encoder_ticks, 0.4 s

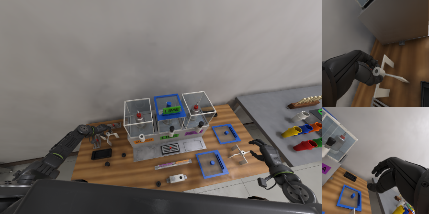R joints -48 20 36 123 -98 23 134, 331 -419 312, 57 0 -82, 82 0 57, 28, tips 13 19 105, 20 59 105, 5 59 105, -8 34 55, -18 33 50. L joints 7 44 -20 58 91 -38 -68, 440 427 87, 0 0 -100, -86 50 0, 21, tips 13 -22 104, 20 -55 106, 5 -56 105, -8 -34 55, -18 -33 50. Torso joints 909. Base. Head 5 52. Camera 126 6 846, 62 5 -79, 8 -100 0
1506,2277,2463,3449,934,2305,3570,28,13,19,105,20,59,105,5,59,105,-8,34,55,-18,33,50,2126,2551,1822,2705,3088,1610,1278,21,13,-22,104,20,-55,106,5,-56,105,-8,-34,55,-18,-33,50,909,0,0,2048,2099,2637

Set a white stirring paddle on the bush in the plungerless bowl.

1506,2277,2463,3449,933,2305,3570,28,13,20,105,19,59,105,5,59,105,-8,34,56,-17,32,50,2126,2551,1822,2706,3087,1611,1279,5,13,-26,103,20,-51,105,5,-52,104,-8,-34,55,-18,-33,50,909,0,0,2048,2099,2637
